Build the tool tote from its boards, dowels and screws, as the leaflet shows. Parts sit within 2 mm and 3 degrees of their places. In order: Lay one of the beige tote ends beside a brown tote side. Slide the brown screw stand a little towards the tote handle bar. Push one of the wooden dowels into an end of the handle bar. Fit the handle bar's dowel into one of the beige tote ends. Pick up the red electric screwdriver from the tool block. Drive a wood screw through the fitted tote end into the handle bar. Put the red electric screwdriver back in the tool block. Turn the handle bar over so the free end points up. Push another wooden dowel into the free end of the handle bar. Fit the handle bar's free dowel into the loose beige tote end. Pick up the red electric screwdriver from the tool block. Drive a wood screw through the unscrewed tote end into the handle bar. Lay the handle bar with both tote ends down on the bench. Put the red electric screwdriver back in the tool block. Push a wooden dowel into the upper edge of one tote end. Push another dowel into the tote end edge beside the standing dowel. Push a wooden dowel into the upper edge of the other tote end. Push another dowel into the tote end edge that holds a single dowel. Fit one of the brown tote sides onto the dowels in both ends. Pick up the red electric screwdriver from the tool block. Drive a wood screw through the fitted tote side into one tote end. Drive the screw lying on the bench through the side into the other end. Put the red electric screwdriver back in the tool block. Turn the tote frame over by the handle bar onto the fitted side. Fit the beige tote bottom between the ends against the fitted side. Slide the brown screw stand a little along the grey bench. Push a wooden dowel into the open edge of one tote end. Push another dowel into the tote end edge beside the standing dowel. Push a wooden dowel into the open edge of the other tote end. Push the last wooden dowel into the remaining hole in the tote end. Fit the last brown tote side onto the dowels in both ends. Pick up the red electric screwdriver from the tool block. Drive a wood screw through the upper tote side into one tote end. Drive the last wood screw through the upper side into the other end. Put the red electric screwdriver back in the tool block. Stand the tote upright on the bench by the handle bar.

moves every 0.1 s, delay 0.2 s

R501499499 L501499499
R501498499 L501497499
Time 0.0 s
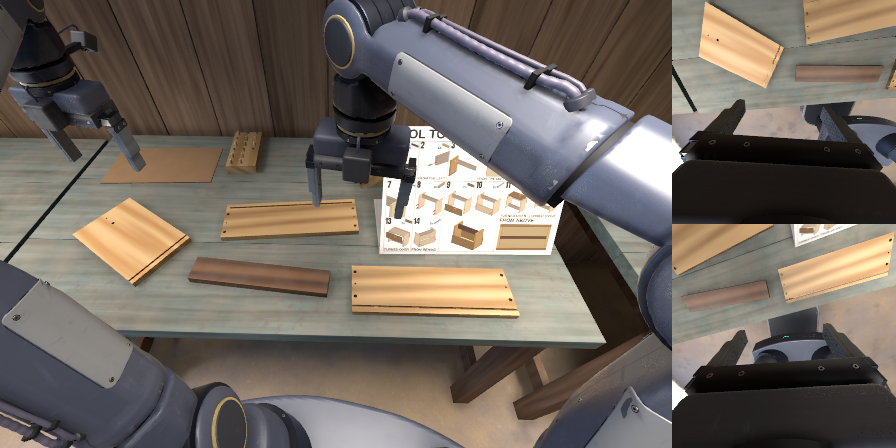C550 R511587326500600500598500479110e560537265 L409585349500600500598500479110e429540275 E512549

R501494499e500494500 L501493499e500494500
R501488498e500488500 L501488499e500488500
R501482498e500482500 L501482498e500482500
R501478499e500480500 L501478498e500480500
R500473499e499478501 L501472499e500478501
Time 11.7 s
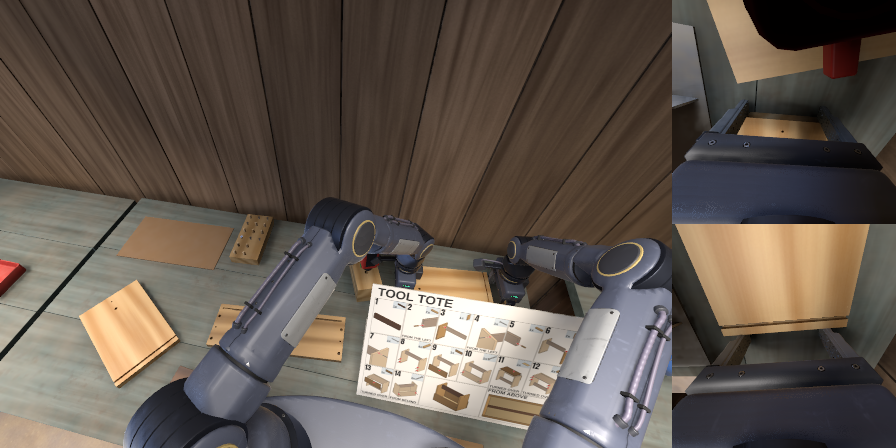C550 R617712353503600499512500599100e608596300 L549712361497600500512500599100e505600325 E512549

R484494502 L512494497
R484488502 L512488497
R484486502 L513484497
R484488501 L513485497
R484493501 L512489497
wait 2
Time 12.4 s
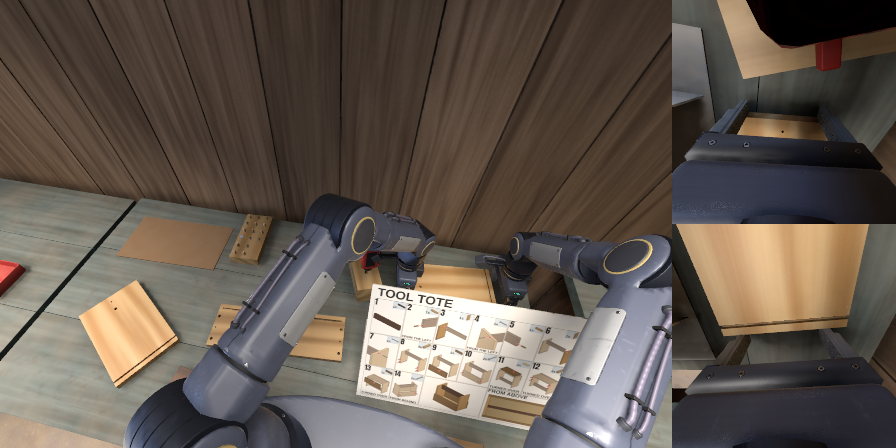C550 R617707353503600499512500599100e608592298 L549708361497600500512500599100e504597324 E512549

R484499502
R484497502 L513494498
R484487502 L512484497
R484476502 L512473497
R484468502 L512465497
R484466502 L513463497
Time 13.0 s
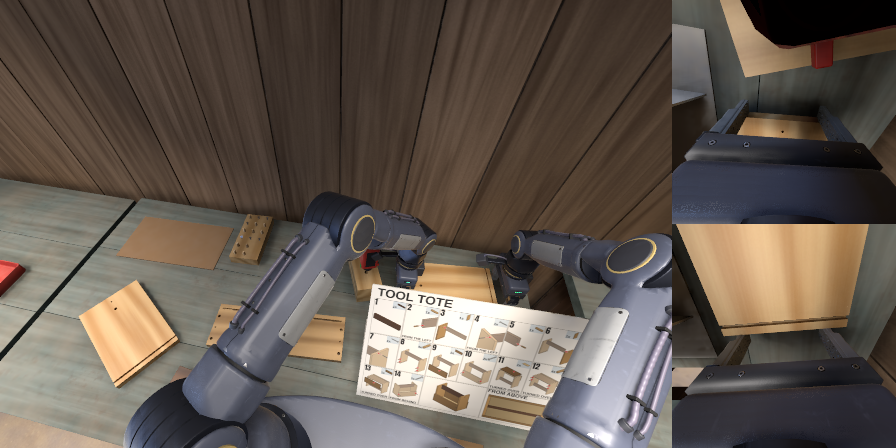C550 R617704353503600499512500599100e607589297 L549704361497600500512501599100e503593324 E512549

R484464502 L513461497
R484465502 L513461497
R484464502 L513460497
R484464501 L512460497e492482495
R483463501 L512460497e492483495
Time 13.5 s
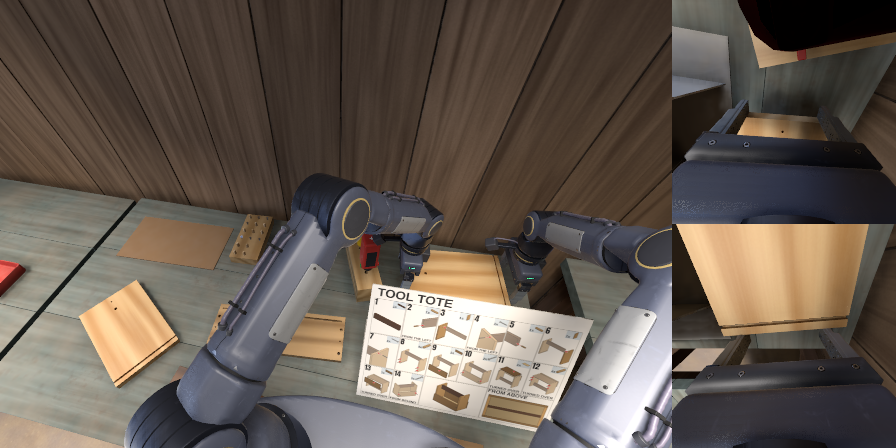C550 R617686353503600499512500599100e606577291 L549687361497600500512500599100e500581321 E512549

R483464502 L512460497e494484494
R484464502 L513460496e495484493
R484465502 L513461496
R484464502 L513461497
R484464502 L512461497
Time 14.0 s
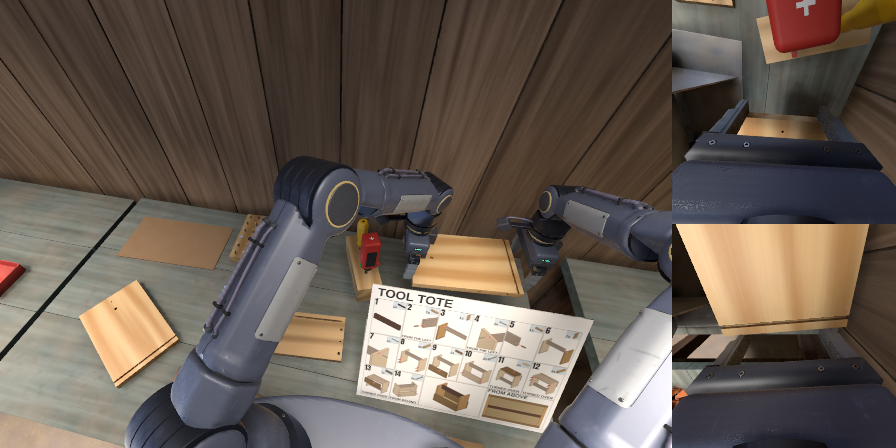C550 R617668353503600499512500599100e604568286 L549669361497600500512500599100e496572318 E512549

R483463502 L512460496
R483464502 L512461495
R482464502501498504500 L511462494500498496500
R480466502501496504500 L508463491500496496500
R472469504500491504500 L499466481500491496500
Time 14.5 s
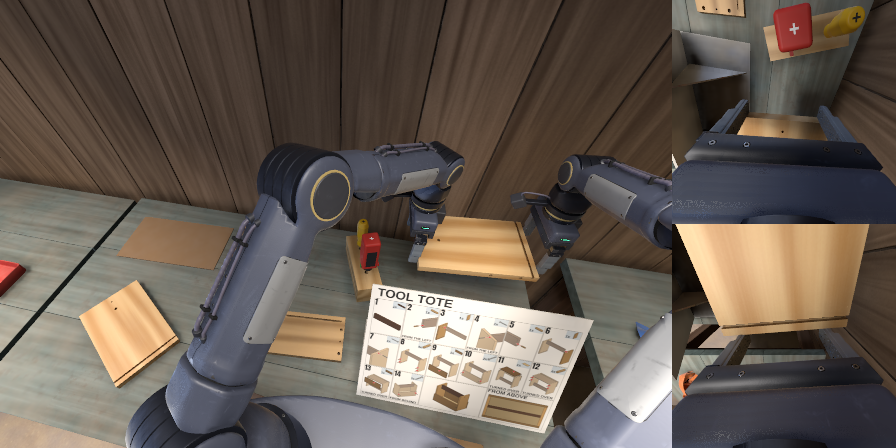C550 R617650353504600499512500599100e602561281 L549651361497600500512500599100e493565314 E512549

R463476505500485504500 L491473471500486496500
R457485505500482504500 L486483465501483496500
R455493504500481504500 L486490464501482496500e478475479
R458498503499484504500 L491494470501484496500
R463500501499487504500 L496495478501488496500
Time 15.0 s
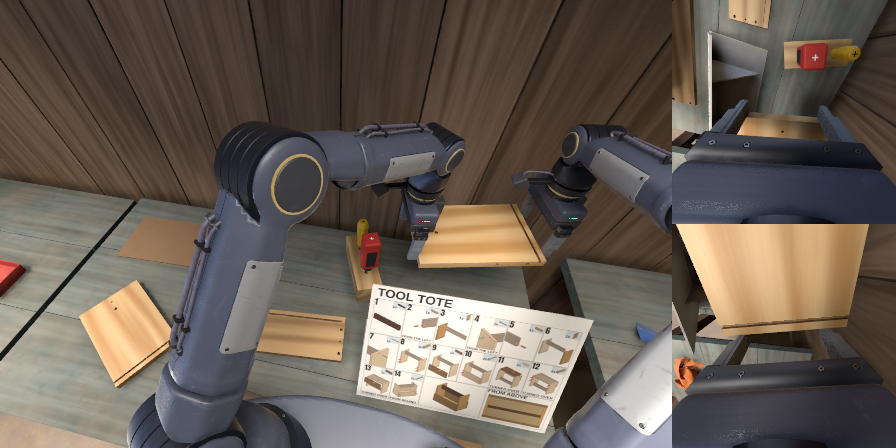C550 R609638355503600501492500600100e599558279 L540639349496600500492500600100e483551304 E512549

R471500499499492504500 L503496487501492496500
R479499498
hold
hold
hold
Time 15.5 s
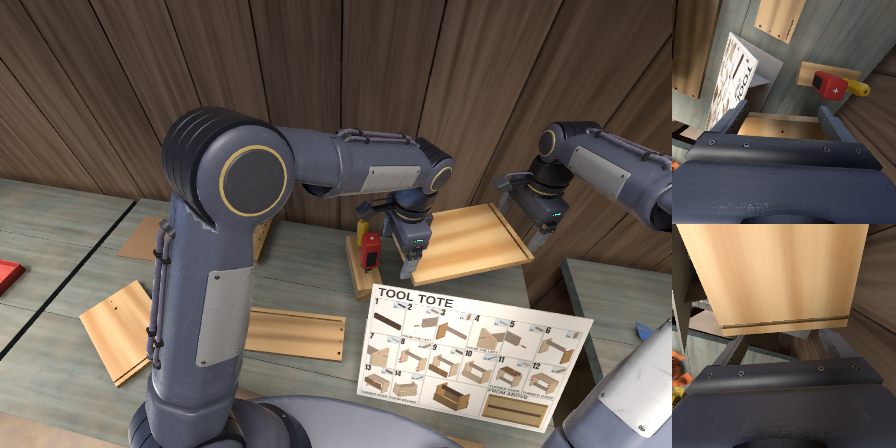C550 R602638356503600501479500598100e598558280 L535639341496600499478500598100e479547300 E512549

B499500502
B497500509
B493500520
B489501532
B485501543
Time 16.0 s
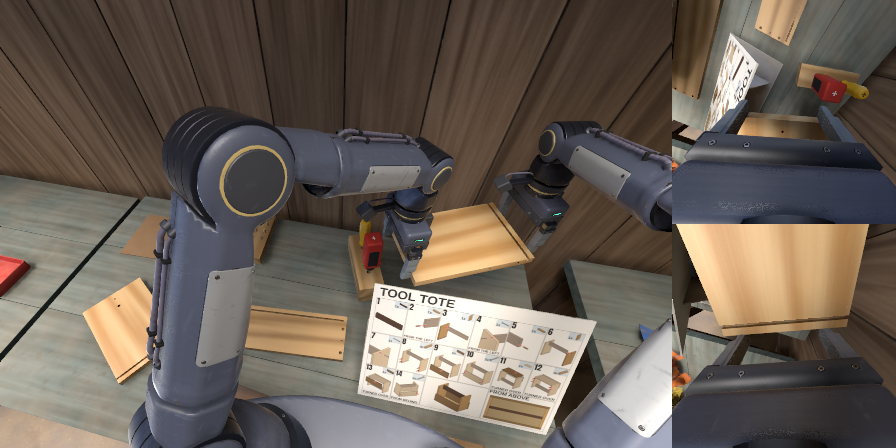C550 R602638356503600501479500598100e598558280 L534639341496600499478500598100e479547300 E512549

B482501552
B478500562
B476500569
B474500574
B473500578
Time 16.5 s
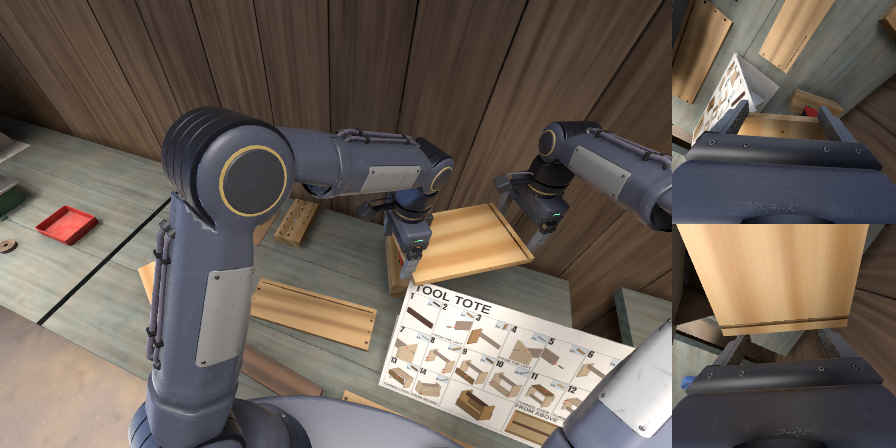C550 R602638356503600501479500598100e598557280 L534639341496600499478500598100e479547300 E512549

R483499498499498504500 B471500582
B472500581
R483499497 B473500578
B474500575
B475501571
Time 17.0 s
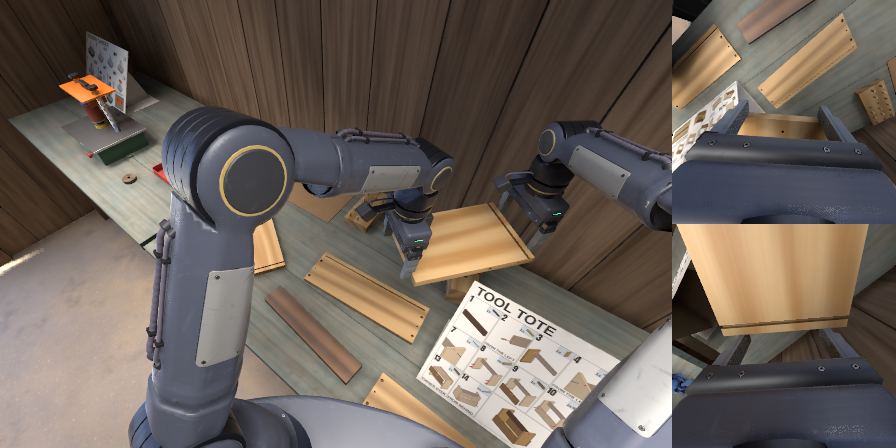C550 R602638356503600501479500598100e598558280 L535639341496600499478500598100e479547300 E512549

B477501564
B480500557
B484500547
B487500537
B491501526
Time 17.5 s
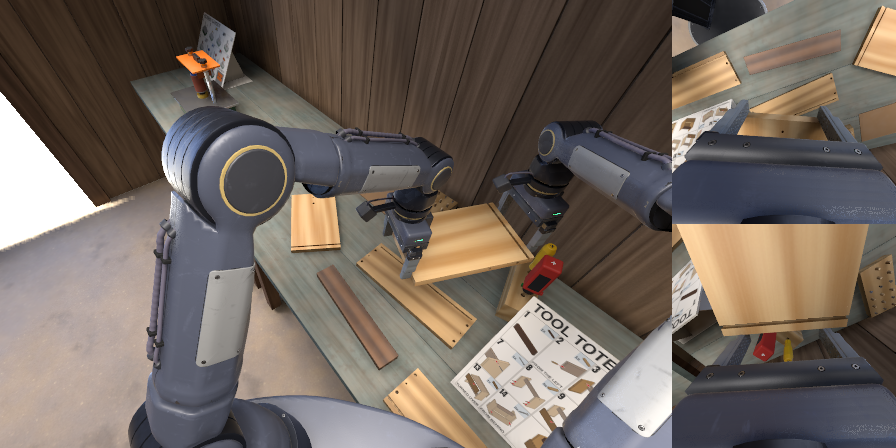C550 R602638357503600501479500598100e598558281 L535639341496600499478500598100e479547300 E512549

B495501514
hold
hold
hold
hold
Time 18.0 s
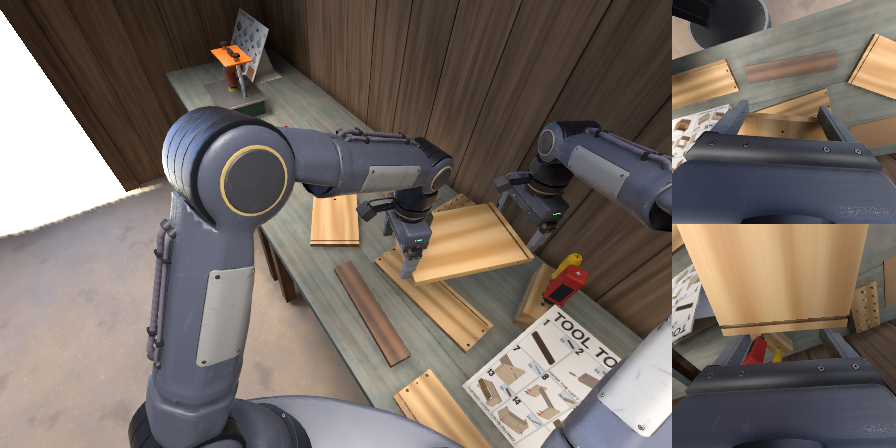C550 R602638356503600501478500598100e598558280 L535639341496600499478500598100e479547300 E512549

hold
hold
R487499509499499504500 L516495514
R492500522 L520496527501500495500
R496504534499499504500 L524500539
R498508538 L526504543
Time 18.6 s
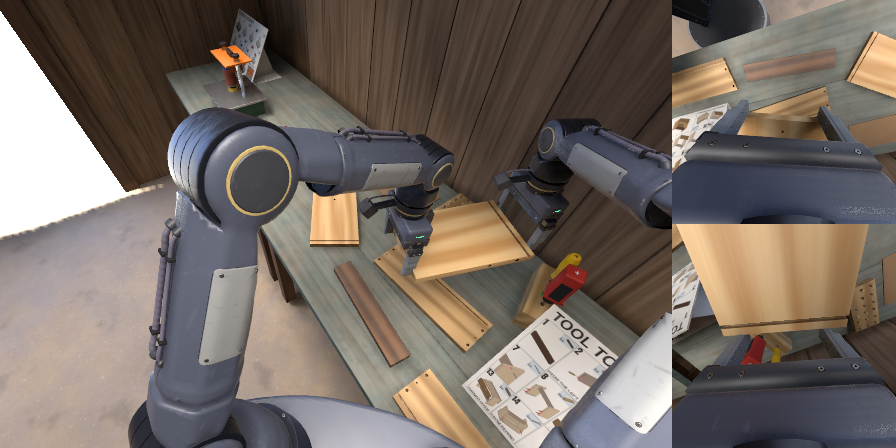C550 R603638360503600501479500598100e598559282 L536639345496600499479500598100e480548301 E512549

R495516529500499504500 L523513534502500496500
R490525518 L519522522
R486531507 L515528510502499495500
R484534502 L513530504
R483535499 L512531501
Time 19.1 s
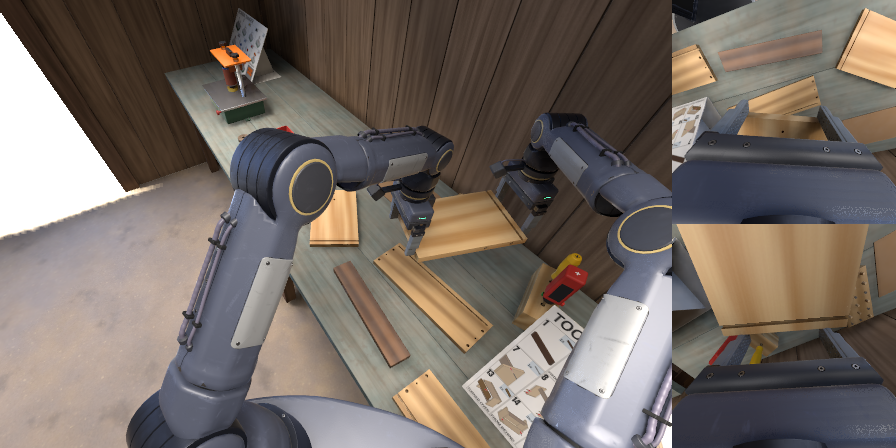C550 R608648374503600501481500598100e597574297 L541649361496600499480500598100e489561312 E512549

R483534498 L512531500
R482534498 L512531500e506517511
R483535498 L512531500
R483535498 L512529501
R483535498 L512530501
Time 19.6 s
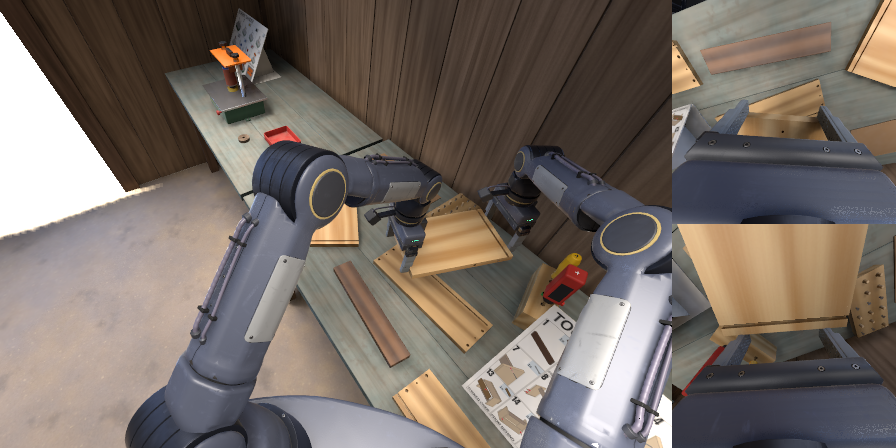C550 R609667375503600501480500598100e598581300 L541668361496600499480500598100e493568316 E512549

R482535498 L511530501
R483536498 L512531500
R483535498 L512530501
R483535498 L512530501
R483535498 L512530501
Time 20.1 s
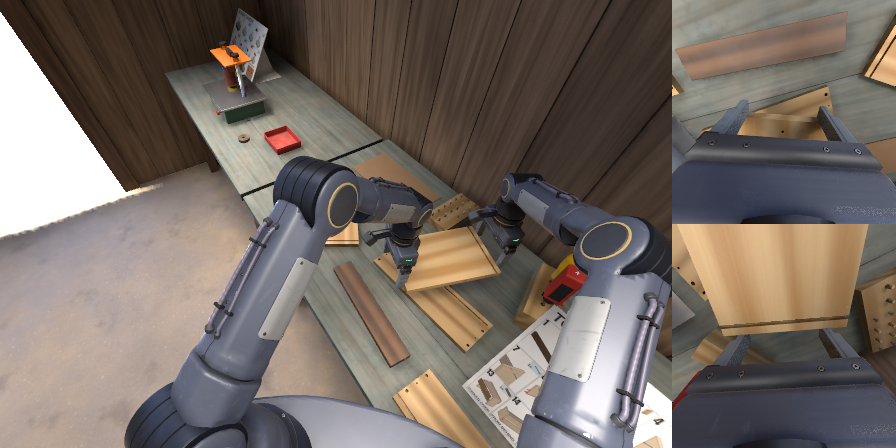C550 R608685375503600501480500598100e599591304 L541686361496600499480500598100e497578320 E512549

R484535498 L512530501
R484534497 L513528501
R484530497 L513524501
R484521497 L512516502
R483512498 L512507502
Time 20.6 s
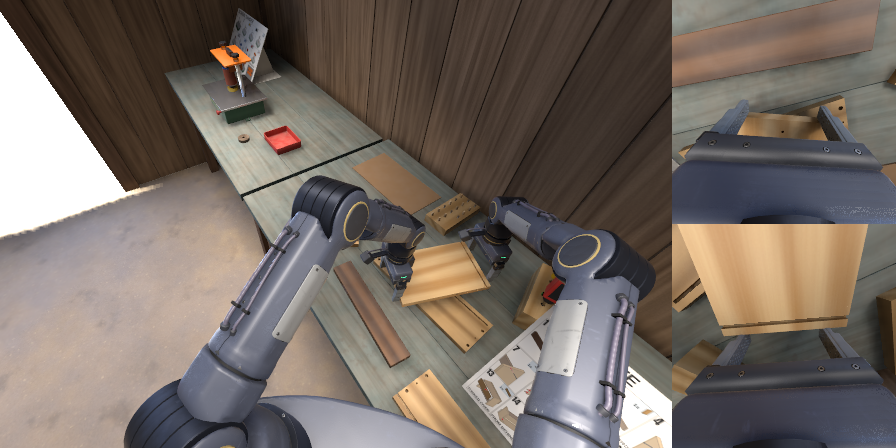C550 R608703374503600501480500598100e599602307 L541704360496600499480500598100e502589323 E512549

R483508498 L512502502
R484507498 L512501502
R484505498
L512499502
Le498505503
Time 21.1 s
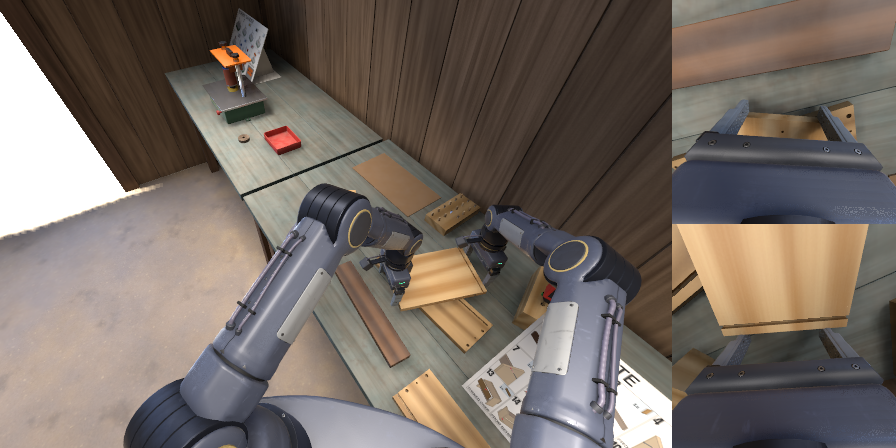C550 R608707375503600501480500598100e599606308 L541708361497600499479500598100e502592324 E512549

hold
hold
R487501498 L508499501
R491501499 L504499500
R495500500 L500498500
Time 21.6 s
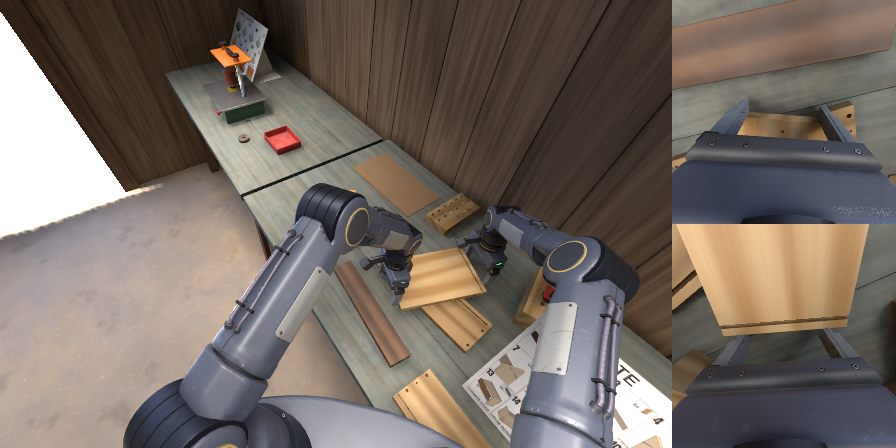C550 R608707375503600501480500598100e599606308 L541708361497600499479500598100e501592325 E512549

R499498500 L497497499
R503495500 L494494498
R506492500 L492493497
R504494500 L495495499
L497498499
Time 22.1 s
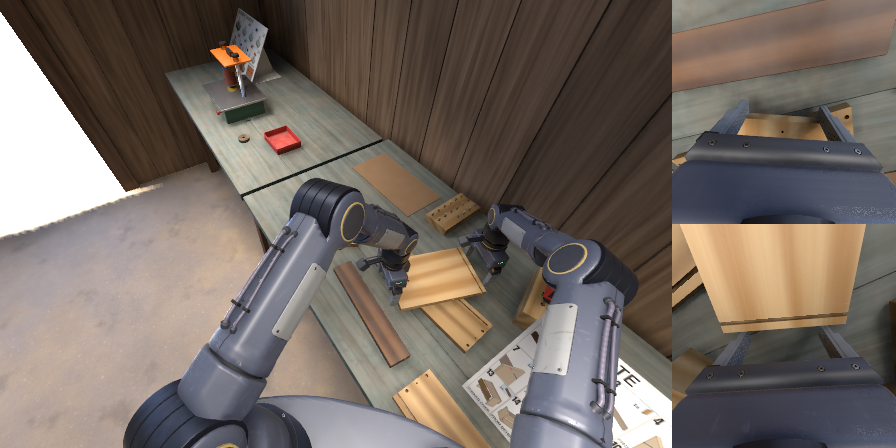C550 R609706375500600500479500598099e600607308 L539706360500600500479500598100e499589325 E512549

hold
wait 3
L499498499
L498498499
hold
hold
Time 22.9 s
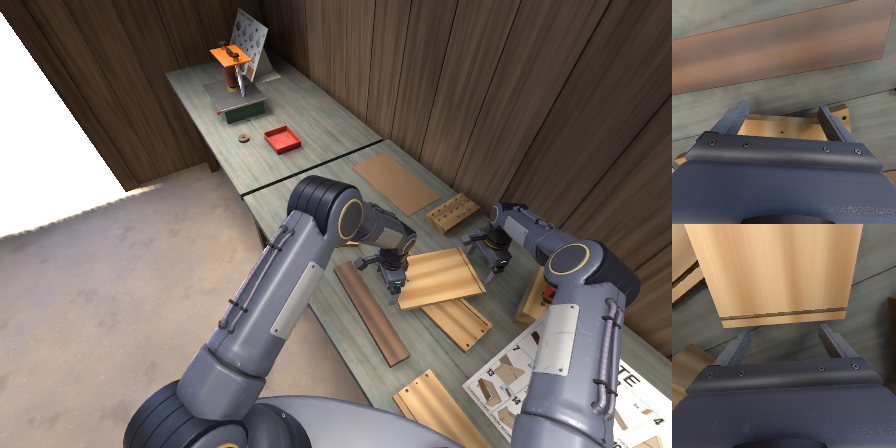C550 R610706375500600500479500598099e600607308 L539705360500600500479500598100e499588325 E512549

hold
R499487499 L499488499
R500475499500501500500 L498477499500501500500
R502467498500505499500 L494472498500504500500
R506465495499510499503 L489474497500509500500
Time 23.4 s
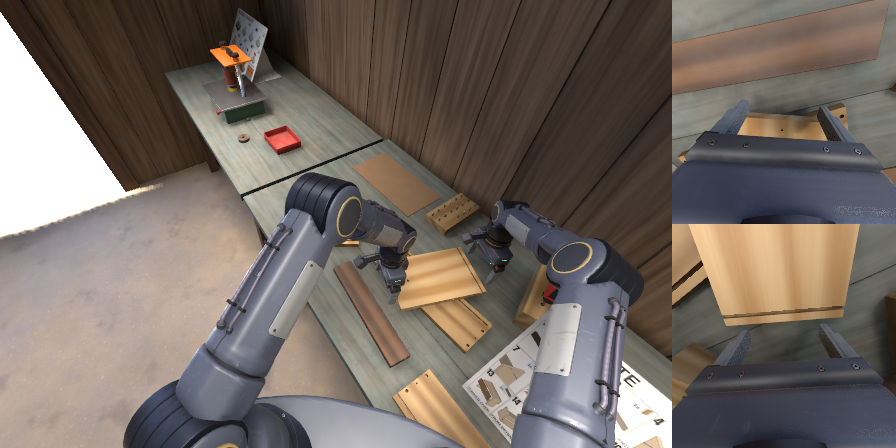C550 R610701375500600500479500598099e600604307 L538701360500600500480500598100e498584324 E512549

R513459492499518499500 L483479497500513500500
R519454488499526499504 L479484496500516500500
R523452486499532499500 L476486495500517500500
R523455485498533498503 L475487495499517500500e475487503
R524456485498534498500 L474486495499517500500e473487503
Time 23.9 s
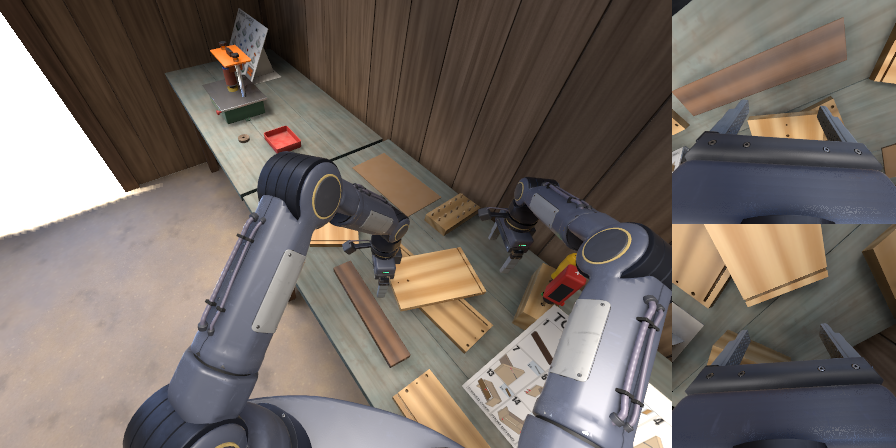C550 R618679371501600499516501599103e602589301 L530690358500600501503499600100e489574323 E512549

R522460485499533498500 L472485495500517500500e473486500
R523463484499533498500 L466481494500519500500e468482497
R521466483500533498503 L459477492500522500500e461480494
R521469483500534498500 L451473491500526501500e454477491
R519473482500533499500 L448472491500527501500
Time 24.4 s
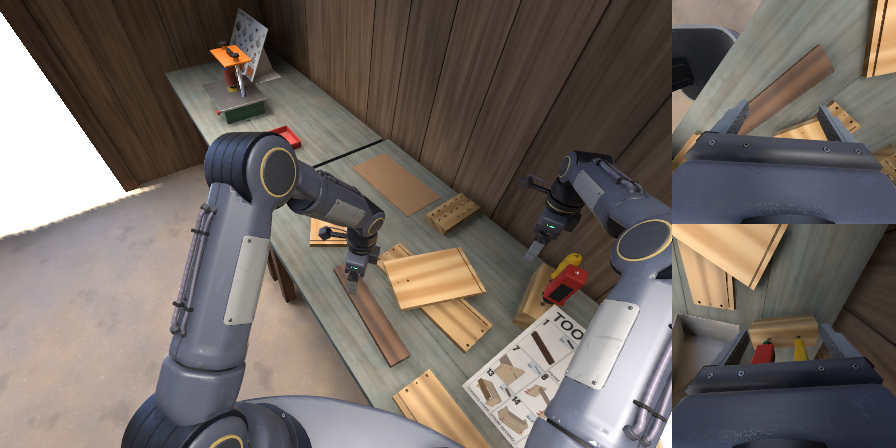C550 R631659363503600496571501570107e603578295 L513681355501600500538500592100e471564321 E512549

R520475482500534499500 L448472491499527500500
R520478482500534498500 L454475491499524500500
R519481482501534498500 L462479493499521501500
R519484481501534499500 L467482494500519501500
R518487480501533499500 L464480493500520500500
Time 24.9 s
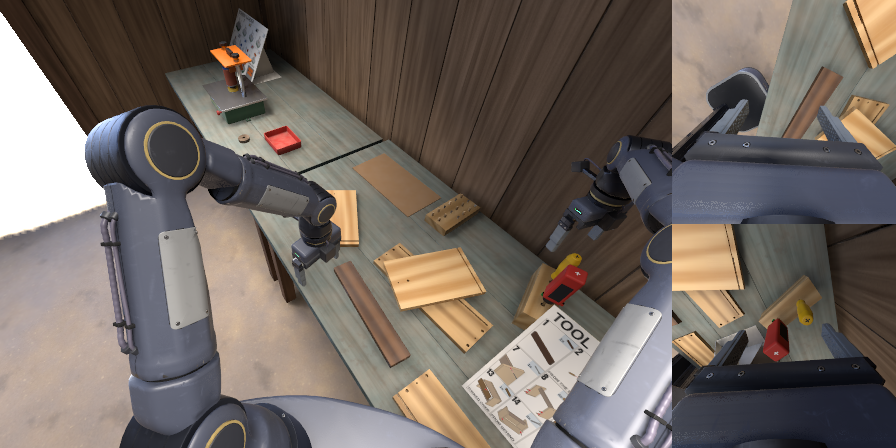C550 R642647355502600495599498516107e604572289 L489668352500600500575500566100e449554313 E512549

R516489481501533499500 L457476492500523500500
R515492480502533499500 L454475491499525500500
R516495480502534499500 L454475491499525500500
R515499480502533500500 L463480493500521500500
R515501480502533500500 L470484494500518501500
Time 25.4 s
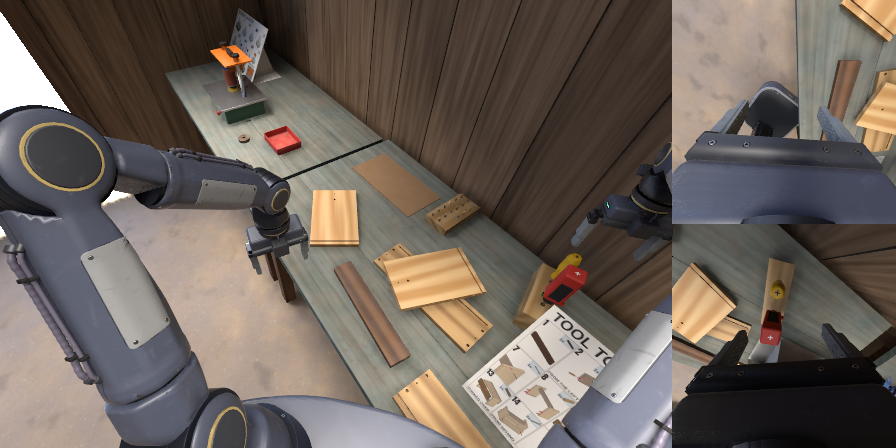C550 R651642345501600497589497455107e606567284 L467656348500600500596500530100e433547298 E512549

R513503482502529500500 L474486495499517501500
R510504485502525500500 L474486495499517500500
R507503488501519500500 L474486495500518500500
R504502491501512500500 L475486495500519500500
R501501495500506500500 L480489496500516500500
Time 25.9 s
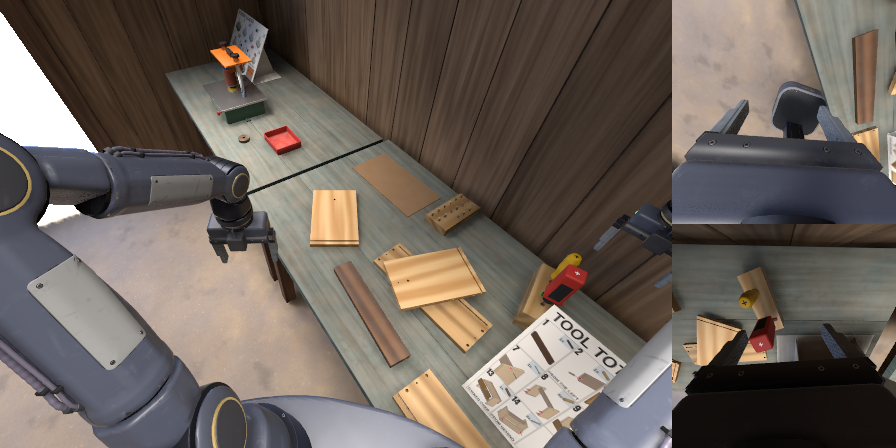C550 R658644336500600500556500417107e608565279 L452648345500600500600500497100e427544287 E512549

L486492497500511500500
L493496498500506501500
L498499499
L500500499500500500500
hold
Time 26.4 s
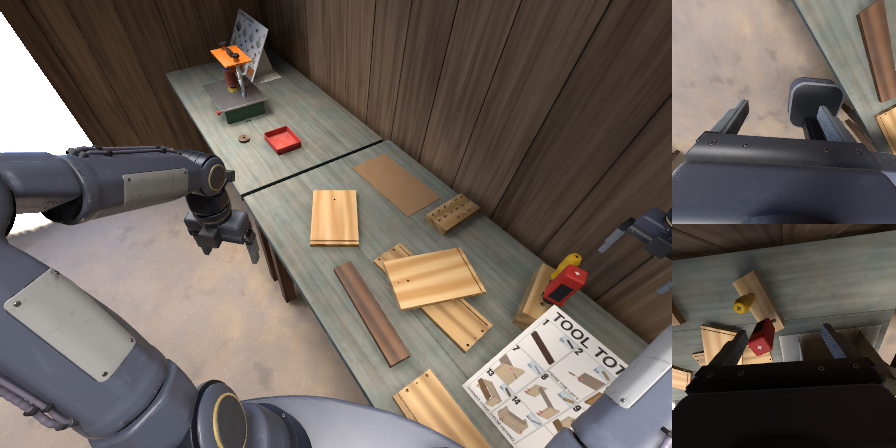C550 R658644335500600499552500414107e608565279 L447645344499600500598501479100e426543282 E512549

hold
B504503501
B511509502
B519515503
B527521503
B533527504
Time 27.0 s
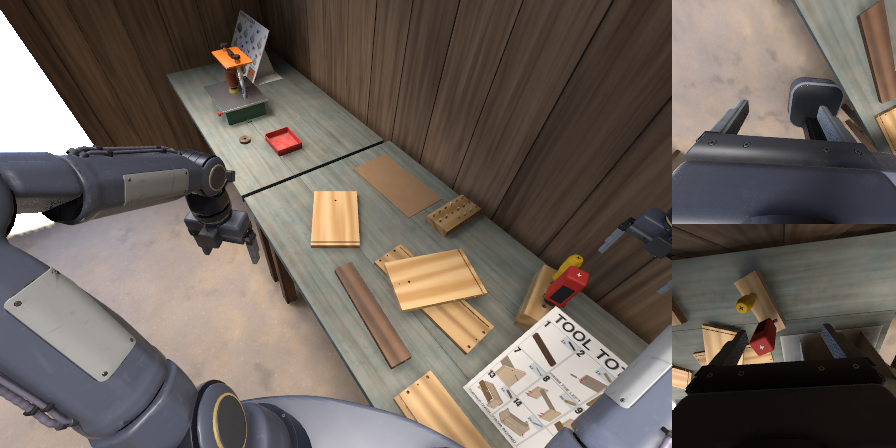C550 R658644336500600500552500415107e606565282 L446644345499600500598501479100e425543285 E512549

B539532505
B545536506
B549538507
B553542507
B553543507
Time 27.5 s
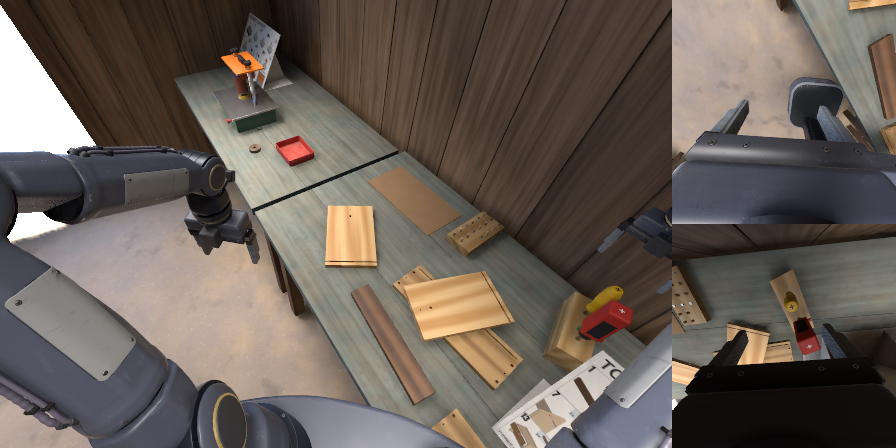C550 R658644336500600500552500415107e606565284 L447645345500600500598500479100e424543286 E512549

B554544507
L498500499 B553543507
B553542507
B549539507
B545536507
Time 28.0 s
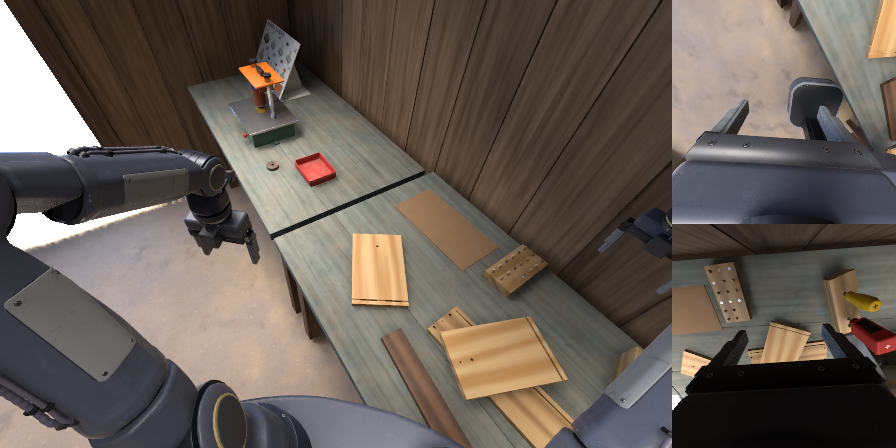C550 R658644335500600499552500415107e606565282 L447645344500600500598500479100e425543285 E512549

B539532505
B534527504
B527521504
B520515503
B512509501
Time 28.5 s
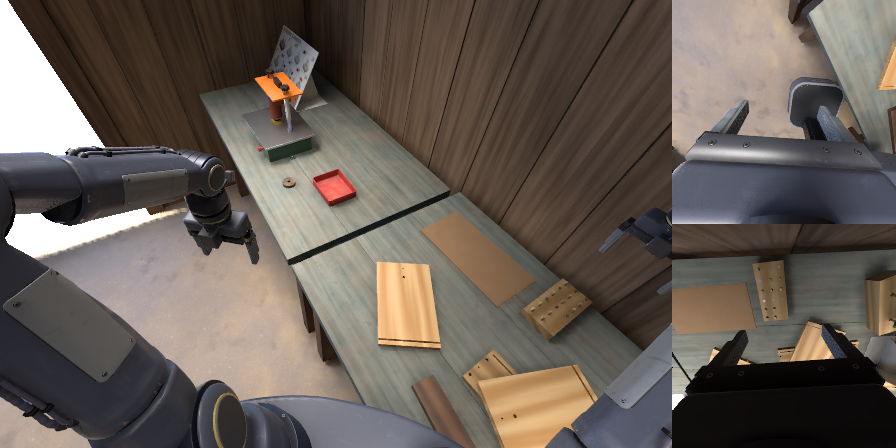C550 R658644335500600499552499415107e607564280 L447645344500600500598500479100e426543283 E512549

hold
hold
hold
hold
hold
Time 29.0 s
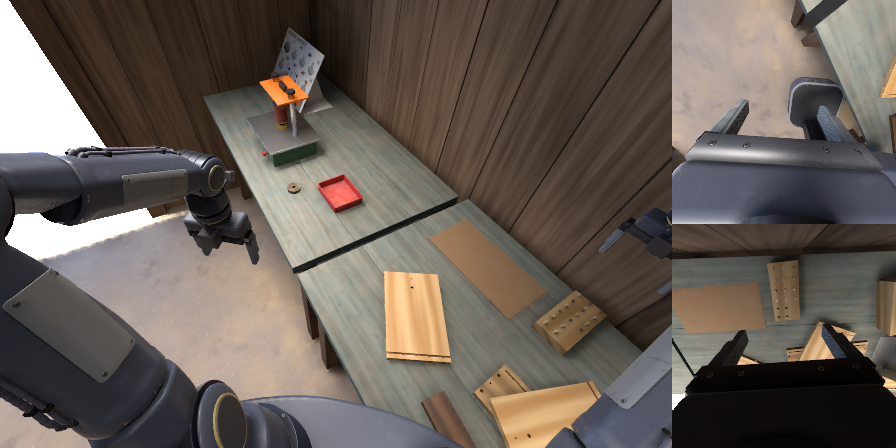C550 R658644335500600500552500415107e608565279 L446645344500600500598500479100e426543282 E512549

hold
hold
R499510498
R500523498
R500537498
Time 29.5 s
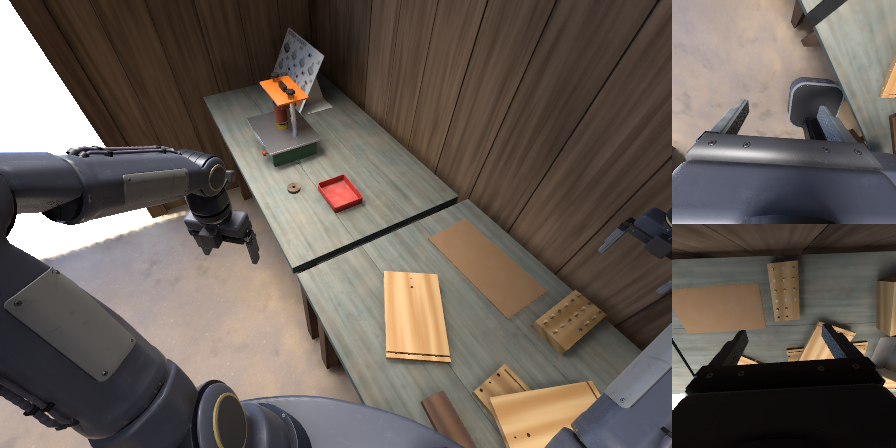C550 R658644335500600500552500415107e608565279 L447645344500600500598500479100e426543282 E512549

R500544498
R499546498
R500540498
R500535498
R500533497
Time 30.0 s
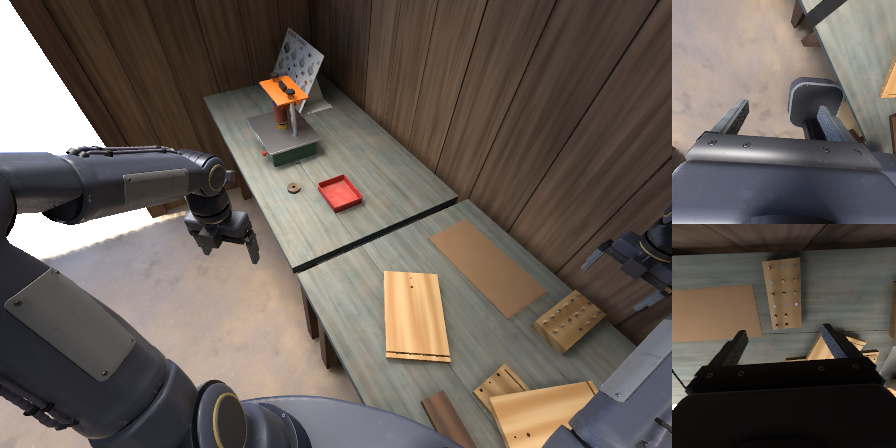C550 R658666335499600499552500415107e611573283 L446645344500600500598500479100e426543282 E512549

R500537497
R500541498
R500539498
R500531498
R499522499501499499500
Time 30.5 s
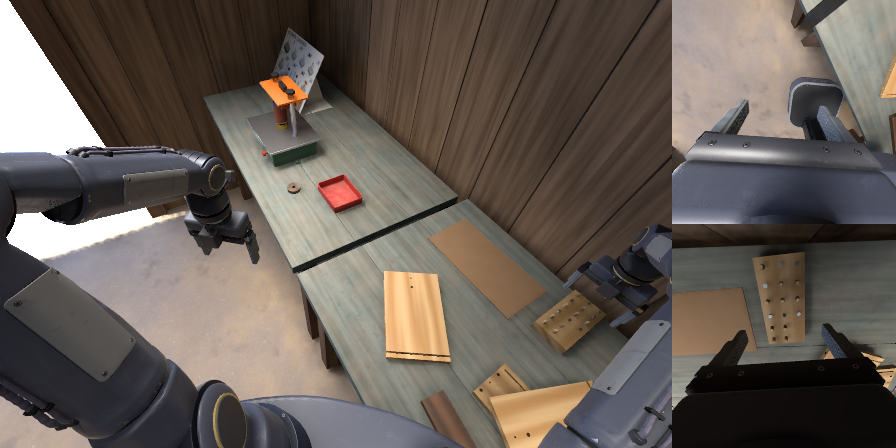C550 R658686334499600499552500415107e615584288 L446645344500600500598500479100e426543282 E512549

R499518499
R499510499
hold
hold
hold
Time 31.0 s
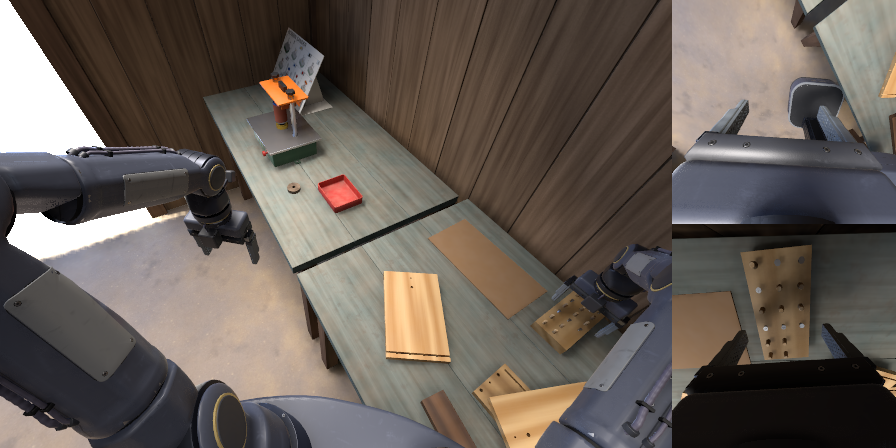C550 R658696334500600500553500415107e616588289 L446645344500600500598500479100e426543282 E512549

R500499500
R500504500
R500513500500501500500
R500519500
R499521500
R499519500
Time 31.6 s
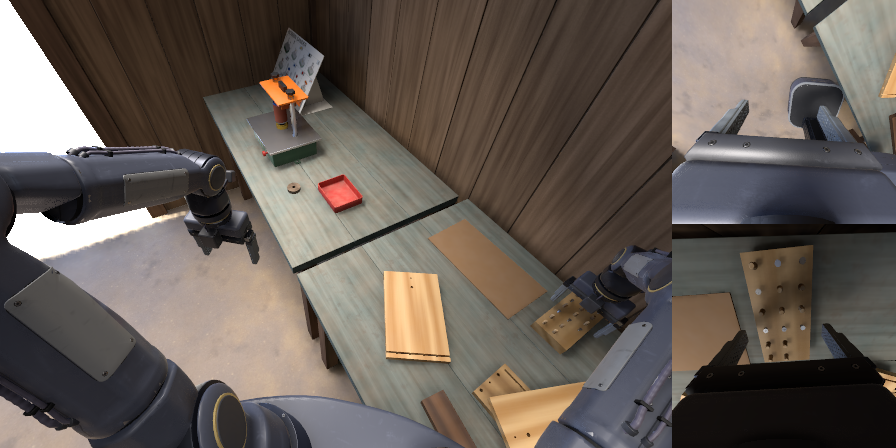C550 R659700334500600500552500415107e617592290 L447645344500600500598500479100e426543282 E512549

R500516499
R500512499
R500505499501500500500
hold
hold
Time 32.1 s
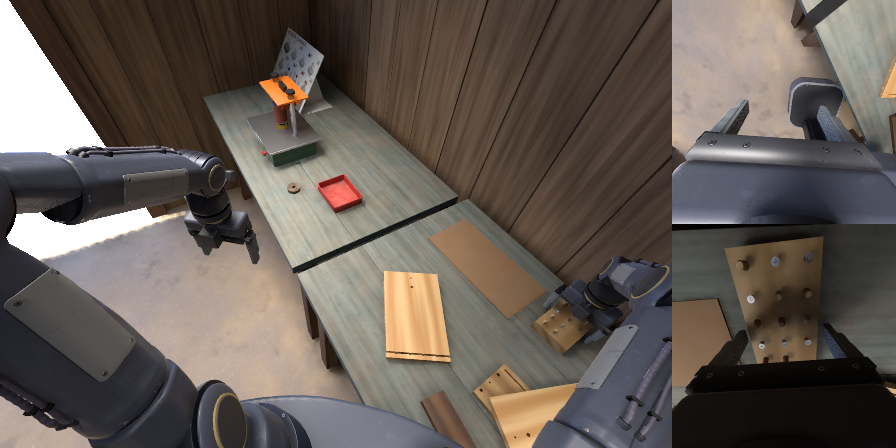C550 R659709334500600500552500415107e618598291 L446645344500600500598500479100e426543282 E512549

R499499499500500500468
hold
hold
hold
hold
hold
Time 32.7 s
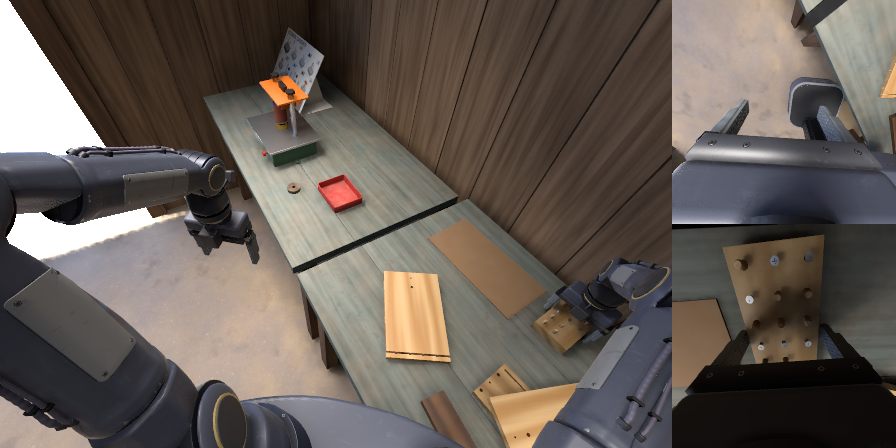C550 R659709334500600500552500415090e618598291 L446645344500600500598500479100e426543282 E512549

hold
hold
R498499499
R496499498
R494499497
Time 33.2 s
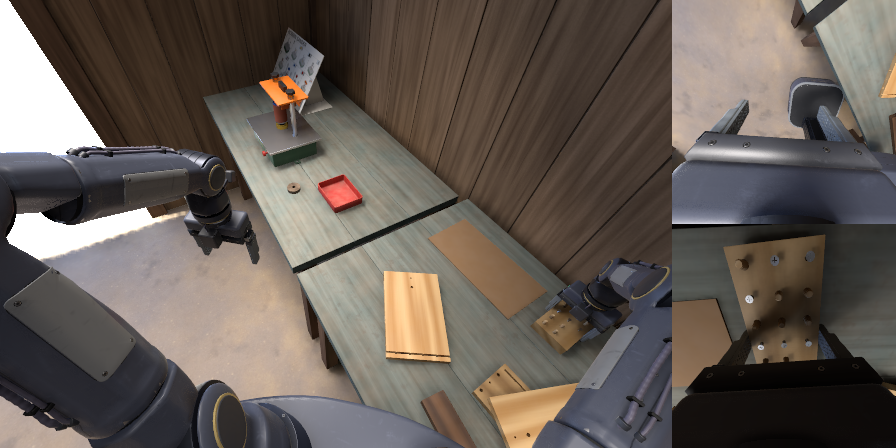C550 R659709334500600500552500415090e618598291 L446645344500600500598500479100e426543282 E512549

R494499497
R494499496
R494499496
R493499496
R494499497
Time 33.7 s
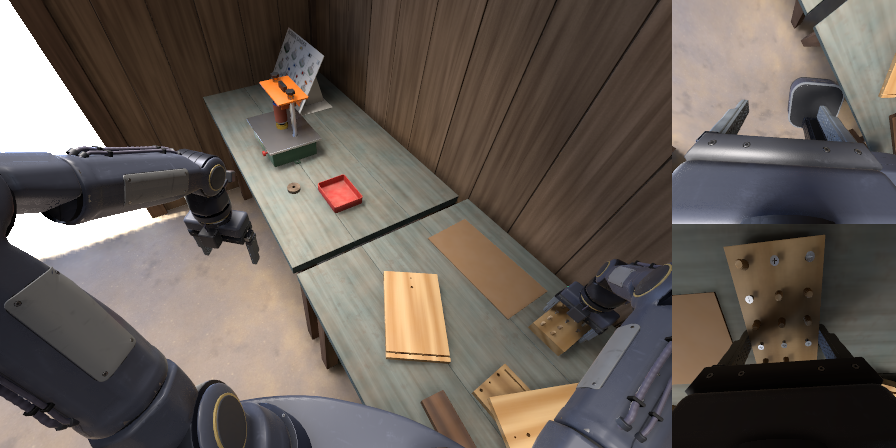C550 R656709333500600500552500415090e617595291 L446645344500600500598500479100e426543282 E512549

R494499497
R494499497
R493499496
R494499496
R494499497
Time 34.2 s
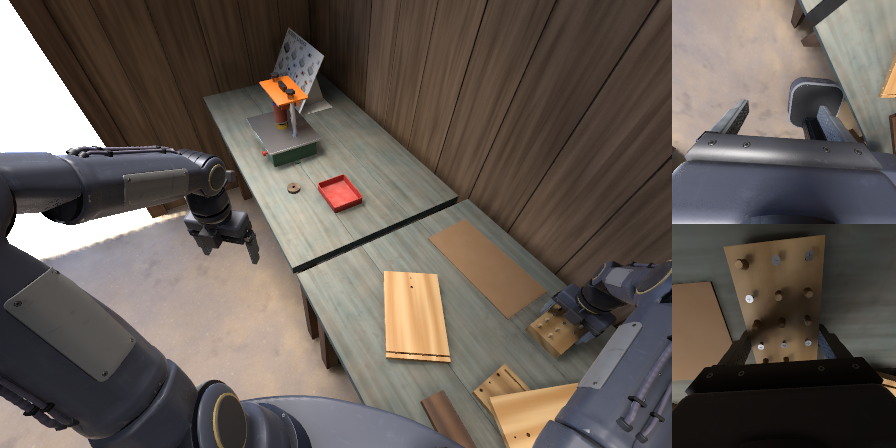C550 R653709331500600500552500415090e617593291 L446645344500600500598500479100e426543282 E512549

R494499497
R494499496
R494499496
R495499497
hold
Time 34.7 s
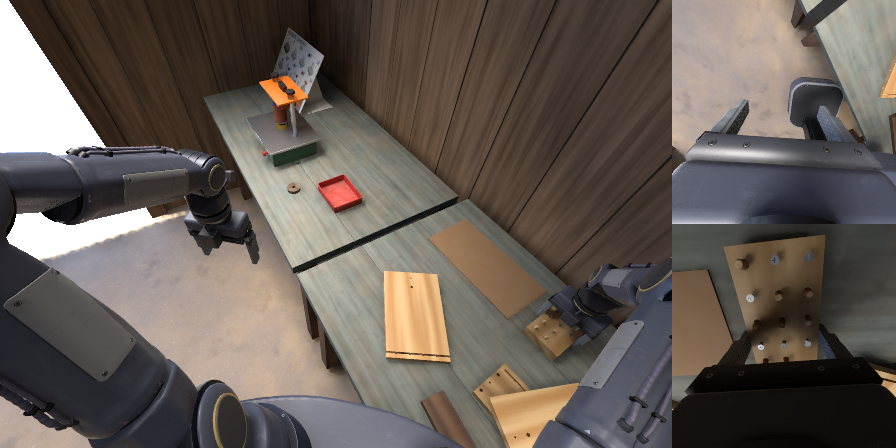C550 R651709330500600500552500415090e616591291 L446645344500600500598500479100e426543282 E512549

R499499499
hold
hold
hold
hold
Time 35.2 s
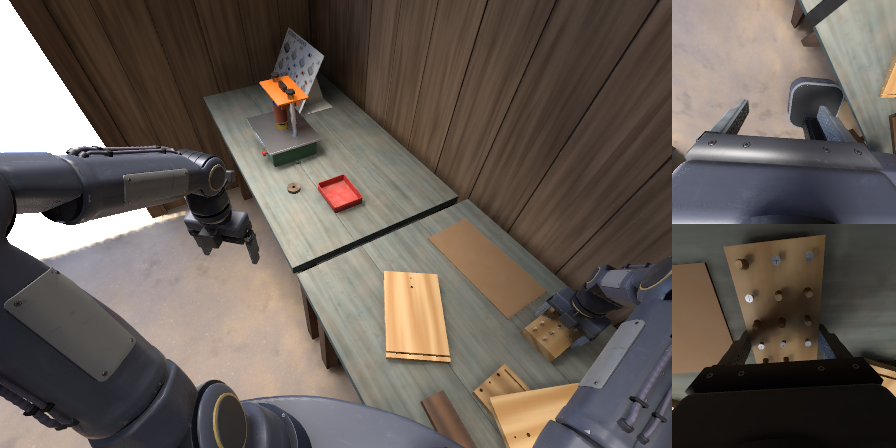C550 R650709329500600500552500415090e616591291 L446645344500600500598500479100e426543282 E512549

R501499500
hold
hold
hold
R499499499500500500520
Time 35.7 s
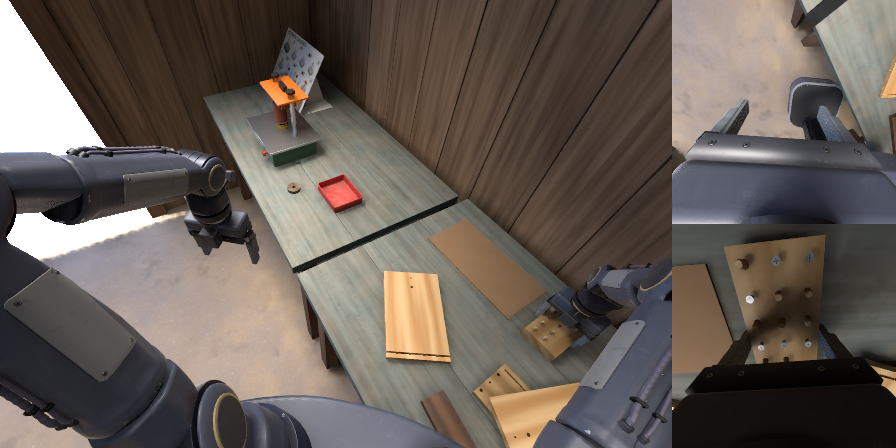C550 R650709330500600500552500415090e616591291 L446645344500600500598500479100e426543282 E512549

hold
hold
hold
hold
hold
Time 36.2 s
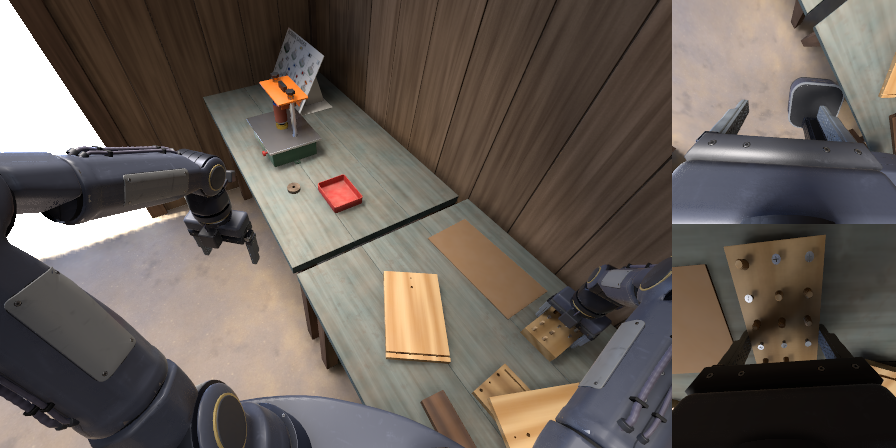C550 R650709330500600500552500414100e616591291 L446645344500600500598500479100e426543282 E512549

hold
hold
R500488499
R500476499500500500486
R500468500
R500467500500500500460
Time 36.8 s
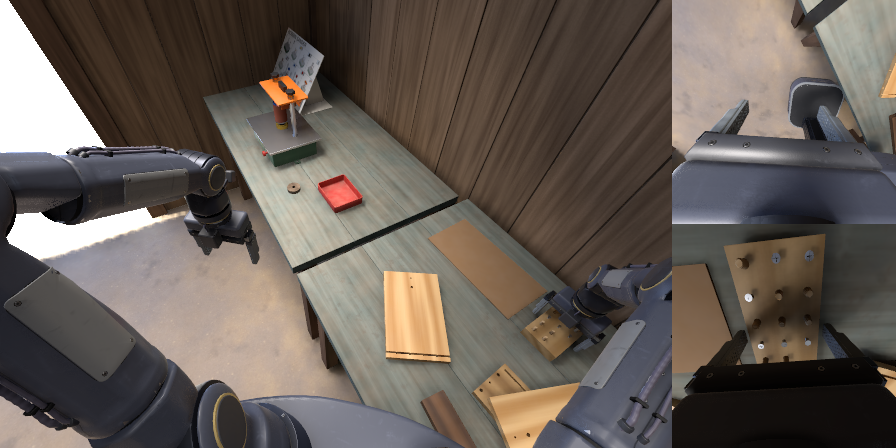C550 R650706329500600500552500414110e615587290 L446645344500600500598500479100e426543282 E512549

R504471505500500500460
R510477512500500500460
R520487524500500500460
R529496534500500500460
R529504534500500500460
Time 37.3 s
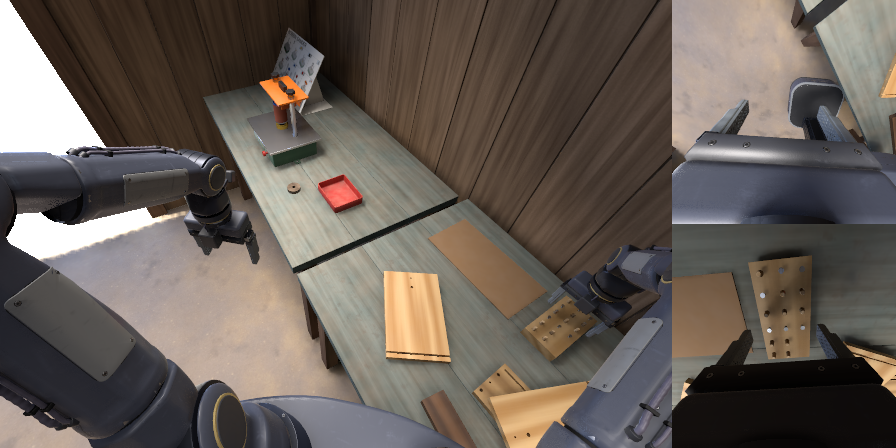C550 R653691333500600500552500414078e614583289 L447645344500600500598500479100e426543282 E512549

R524508527500500500462
R514512516
R505514505
R500510500
hold
